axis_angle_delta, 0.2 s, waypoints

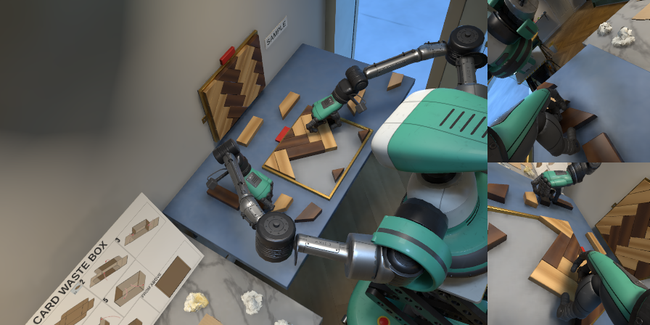R 507 -165 831, -1 4 -100, 70 71 3, 29, tips 16 16 107, 16 75 108, 6 45 63, -10 43 56, -22 42 51. L 545 180 811, 0 0 -100, 100 -3 0, 22, tips 16 -21 106, 17 -73 107, 6 -44 73, -10 -40 65, -21 -40 58. Base. Camera 62 665 1990, 43 -41 -81, -81 -57 -14

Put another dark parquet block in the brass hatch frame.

right position: 9.5 -3.1 1.0; rotation: -0.03 0.01 -1.00 21.5; gripper: 3.0; thumb: 0.0 -0.1 0.0; index: -0.1 0.2 0.0; middle: 0.0 -0.1 1.1; ring: 0.0 -0.1 0.7; little: 0.1 -0.2 0.5
left position: 0.0 0.0 2.0; rotation: 0.02 -0.25 0.97 0.7; gripper: 0.7; thumb: 0.0 -0.5 -0.1; index: 0.0 0.5 -0.1; middle: 0.0 0.0 -0.2; ring: 0.0 -0.1 -0.2; little: 0.0 0.0 -0.1
base: 0.0 0.0 0.0
